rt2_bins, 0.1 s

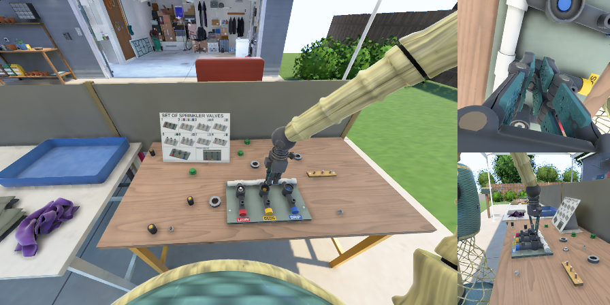R 584 -203 113, 1 0 -100, -100 -5 -1, 10. Base. Head 0 41. Camera 134 -1 666, 76 -1 -65, -1 -100 0

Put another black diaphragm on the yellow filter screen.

0 126 128 126 128 128 128 237 128 128 128 128 128
